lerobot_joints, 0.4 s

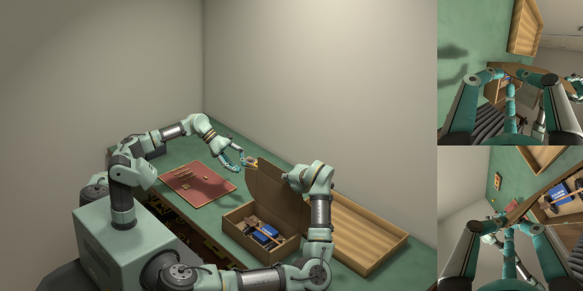R joints 79 29 -40 87 -124 99 9, 618 -74 1081, 35 70 -62, -87 0 -50, 0, tips 0 -13 145, 4 4 145, -5 1 145. L joints 80 47 -65 72 -84 80 -44, 642 208 975, 28 -77 -58, 64 -30 71, 25, tips 0 21 147, 18 -11 146, -18 -10 146. Torso joints 259. Base. Camera -423 -902 2016, 56 65 -52, 77 -64 2
{"right_j1.pos": 79.3, "right_j2.pos": 28.8, "right_j3.pos": -40.0, "right_j4.pos": 87.2, "right_j5.pos": -123.8, "right_j6.pos": 99.1, "right_j7.pos": 8.9, "right_grip.pos": 0, "right_thumb_x.pos": 0.0, "right_thumb_y.pos": -13.1, "right_thumb_z.pos": 145.3, "right_index_x.pos": 3.6, "right_index_y.pos": 3.7, "right_index_z.pos": 145.4, "right_middle_x.pos": -5.2, "right_middle_y.pos": 0.8, "right_middle_z.pos": 145.2, "left_j1.pos": 80.3, "left_j2.pos": 46.5, "left_j3.pos": -65.1, "left_j4.pos": 71.7, "left_j5.pos": -83.7, "left_j6.pos": 79.6, "left_j7.pos": -44.2, "left_grip.pos": 18, "left_thumb_x.pos": 0.0, "left_thumb_y.pos": 20.6, "left_thumb_z.pos": 146.6, "left_index_x.pos": 18.0, "left_index_y.pos": -10.5, "left_index_z.pos": 146.5, "left_middle_x.pos": -17.9, "left_middle_y.pos": -10.3, "left_middle_z.pos": 146.3, "t1.pos": 259.0, "forward.pos": 0.0, "left.pos": 0.0, "turn_left.pos": 0.0}

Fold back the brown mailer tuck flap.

{"right_j1.pos": 66.4, "right_j2.pos": 34.2, "right_j3.pos": -34.7, "right_j4.pos": 110.5, "right_j5.pos": -133.2, "right_j6.pos": 86.5, "right_j7.pos": 14.6, "right_grip.pos": 26, "right_thumb_x.pos": 0.0, "right_thumb_y.pos": 15.5, "right_thumb_z.pos": 126.5, "right_index_x.pos": -27.5, "right_index_y.pos": -15.7, "right_index_z.pos": 112.4, "right_middle_x.pos": 27.8, "right_middle_y.pos": -16.4, "right_middle_z.pos": 112.3, "left_j1.pos": 81.3, "left_j2.pos": 46.1, "left_j3.pos": -65.3, "left_j4.pos": 70.8, "left_j5.pos": -83.9, "left_j6.pos": 80.5, "left_j7.pos": -44.2, "left_grip.pos": 18, "left_thumb_x.pos": 0.0, "left_thumb_y.pos": 20.3, "left_thumb_z.pos": 146.8, "left_index_x.pos": 17.5, "left_index_y.pos": -10.4, "left_index_z.pos": 146.4, "left_middle_x.pos": -18.1, "left_middle_y.pos": -10.3, "left_middle_z.pos": 146.2, "t1.pos": 250.5, "forward.pos": -0.1, "left.pos": 0.0, "turn_left.pos": 0.0}
